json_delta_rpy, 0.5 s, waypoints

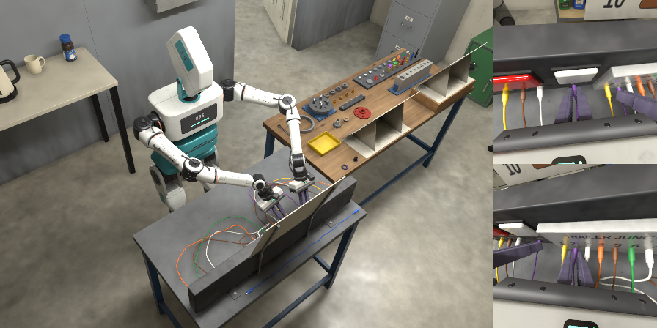R 661 118 56, 50 29 -82, -1 -94 -34, 10. L 682 239 57, 50 -12 -86, 0 -99 13, 10. Base. Camera 1400 -822 1716, -50 45 -74, 63 77 4

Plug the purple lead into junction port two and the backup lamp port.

{"right": {"position": {"x": 15.6, "y": -0.1, "z": 0.0}, "rotation": {"roll": 0.1, "pitch": -0.3, "yaw": 0.0}, "grip": 0.00}, "left": {"position": {"x": 16.4, "y": 0.2, "z": 0.5}, "rotation": {"roll": 0.0, "pitch": -0.3, "yaw": 0.0}, "grip": 0.00}, "base": {"forward": -0.3, "left": 0.0, "turn_left": 0.0}}
